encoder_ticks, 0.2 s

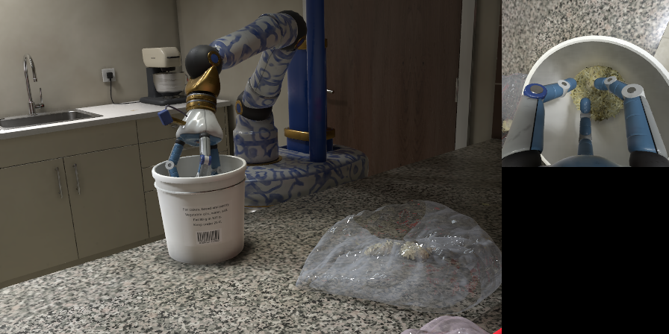R joints 99 -48 116 85 60 52 111, 522 426 137, 34 31 -89, -20 -90 -39, 32, tips 0 -24 146, 21 12 146, -21 12 146. Torso joints 523. Camera 962 1215 404, -57 -78 -25, -80 60 -5
3170,1506,3362,3014,2734,2642,3309,32,0,-24,146,21,12,146,-21,12,146,523

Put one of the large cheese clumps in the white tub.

3140,1546,3323,3008,2718,2655,3325,25,0,-20,146,16,9,145,-16,9,145,523
